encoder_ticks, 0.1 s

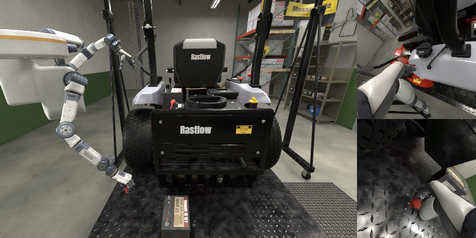R joints -30 16 18 60 -155 3 -167, 153 -422 745, 1 1 -100, 77 -64 0, 18, tips 14 31 124, 21 63 126, 4 66 125, -12 58 122, -28 61 109. L joints 131 16 -91 82 -87 91 -113, 459 -8 1436, 0 0 -100, -100 0 0, 96, tips 15 12 123, 21 -106 124, 4 -106 125, -13 -107 122, -28 -104 102. Torso joints 781. Camera -168 -1222 1476, 65 68 -33, 72 -69 -1
1704,2226,2254,2733,286,2079,144,18,14,31,124,21,63,126,4,66,125,-12,58,122,-28,61,109,3534,2225,1017,2985,1063,3082,761,96,15,12,123,21,-106,124,4,-106,125,-13,-107,122,-28,-104,102,781

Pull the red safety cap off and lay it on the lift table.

1693,2222,2263,2757,266,2093,160,3,16,50,118,20,50,122,4,58,122,-12,58,122,-28,60,109,3538,2222,1022,2972,1066,3088,752,96,15,12,123,21,-106,124,4,-106,125,-13,-107,122,-28,-104,102,757
